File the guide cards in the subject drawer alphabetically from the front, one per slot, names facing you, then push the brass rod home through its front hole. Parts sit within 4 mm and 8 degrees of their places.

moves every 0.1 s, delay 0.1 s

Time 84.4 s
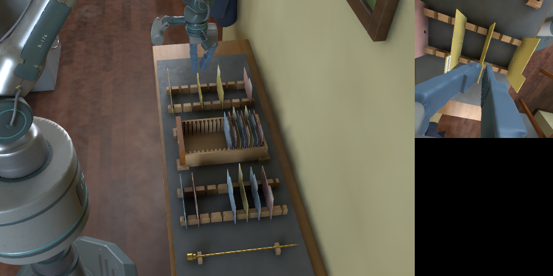C546 R495730548498600498401498486008e434613497

R498501508
R499500502
hold
R499499499
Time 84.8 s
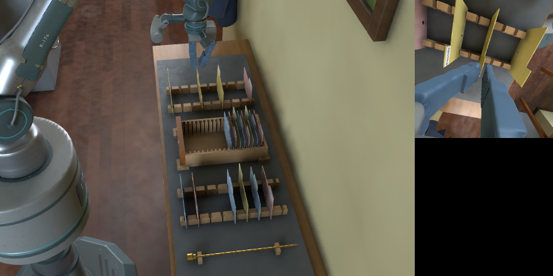C546 R495731550498600499401498486008e434614498

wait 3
R499498498
R500498497
hold
hold
R499499499
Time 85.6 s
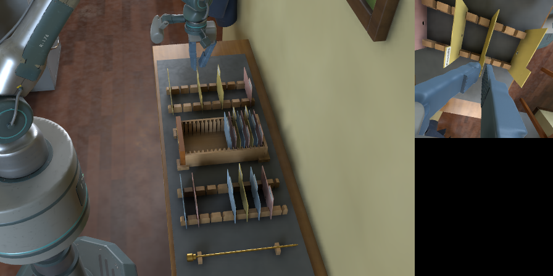C546 R495730550498600499401498486008e435614498

hold
R499504499
R498514500
R499520500
R502519500
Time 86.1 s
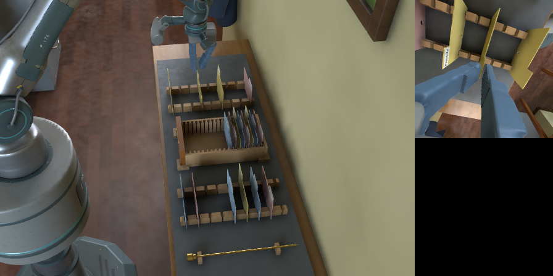C546 R495736550498600499401498486008e436616500

R504513499
R504507499
R502503499
hold
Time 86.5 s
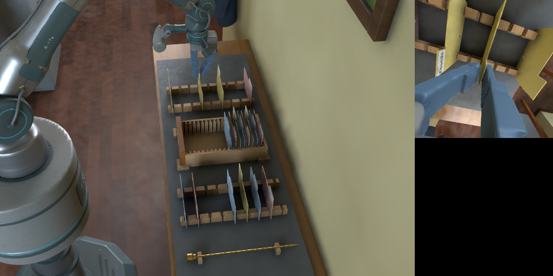C546 R496740550498600499401498486008e438619501

hold
R499498499500500500492
hold
hold
